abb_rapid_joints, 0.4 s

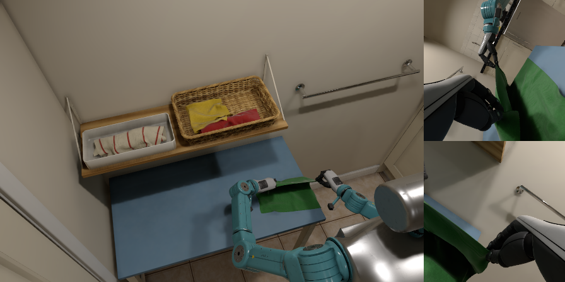R joints 5 15 -39 103 -39 -44 67, 476 -86 101, 50 14 -85, 86 -6 50, 0, tips 15 45 124, 22 51 126, 5 46 125. L joints 30 28 -29 73 92 -59 -98, 511 147 98, 36 -32 -88, 2 94 -33, 0, tips 15 -45 122, 22 -54 125, 3 -51 123. Torso joints 394. Base. Camera -132 550 1386, 60 -14 -79, -27 -96 -3
T_ROB_R: MoveAbsJ [5.1,14.9,-39.1,103.2,-39.0,-44.4,66.5], vmax, fine, tool0;
T_ROB_R: g_MoveTo 0.0;
T_ROB_R: Set_thumb [14.7,45.3,124.0];
T_ROB_R: Set_index [22.0,50.9,125.9];
T_ROB_R: Set_middle [4.7,46.5,124.5];
T_ROB_L: MoveAbsJ [29.9,27.7,-28.9,73.0,92.0,-58.9,-98.0], vmax, fine, tool0;
T_ROB_L: g_MoveTo 0.0;
T_ROB_L: Set_thumb [15.2,-45.3,121.9];
T_ROB_L: Set_index [21.7,-54.0,124.8];
T_ROB_L: Set_middle [3.4,-51.3,123.0];
Set_torso [394.5];
Set_base [0.0,0.0,0.0];

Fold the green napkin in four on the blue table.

T_ROB_R: MoveAbsJ [-2.0,13.0,-38.2,100.9,-56.1,-39.5,77.7], vmax, fine, tool0;
T_ROB_R: Set_thumb [20.3,80.7,103.3];
T_ROB_R: Set_index [17.6,23.8,111.4];
T_ROB_R: Set_middle [5.1,35.2,117.6];
T_ROB_L: MoveAbsJ [24.8,28.7,-28.3,76.2,92.1,-56.9,-99.6], vmax, fine, tool0;
T_ROB_L: Set_thumb [20.0,-74.6,105.0];
T_ROB_L: Set_index [19.1,-31.4,113.0];
T_ROB_L: Set_middle [4.5,-44.1,118.9];
Set_base [0.0,0.1,0.0];
